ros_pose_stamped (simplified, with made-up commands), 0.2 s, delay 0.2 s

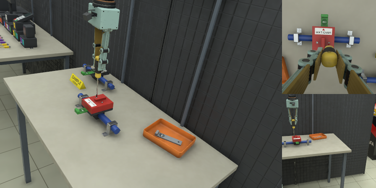R 930 -163 270, 0 0 -100, -4 100 0, 32. Base. Camera 526 -1027 651, 54 70 -47, 83 -53 16
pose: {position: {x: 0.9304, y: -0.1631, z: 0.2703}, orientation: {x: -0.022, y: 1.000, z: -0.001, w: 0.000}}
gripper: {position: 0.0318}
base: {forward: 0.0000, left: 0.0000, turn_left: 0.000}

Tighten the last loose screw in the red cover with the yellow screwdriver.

pose: {position: {x: 0.9296, y: -0.1620, z: 0.2730}, orientation: {x: -0.319, y: 0.948, z: -0.001, w: 0.001}}
gripper: {position: 0.0227}
base: {forward: 0.0000, left: -0.0001, turn_left: 0.000}
